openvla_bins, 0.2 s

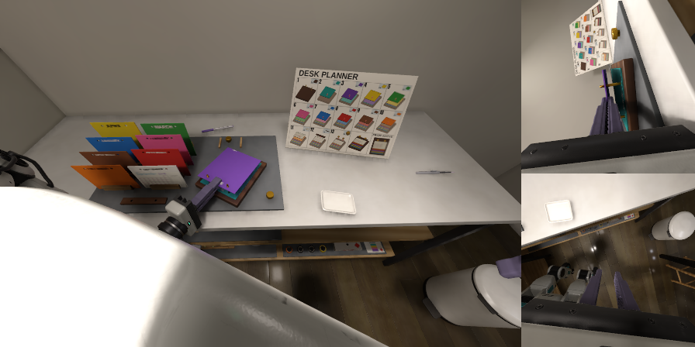R 406 154 274, 0 62 78, 91 32 -25, 30. L -141 29 581, 48 -64 60, -4 67 74, 2. Base. Head 24 52. Camera 1342, 0 -62 -78

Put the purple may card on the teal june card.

128 128 128 128 128 128 60 128 128 128 128 128 128 1 128 128 128 128 128
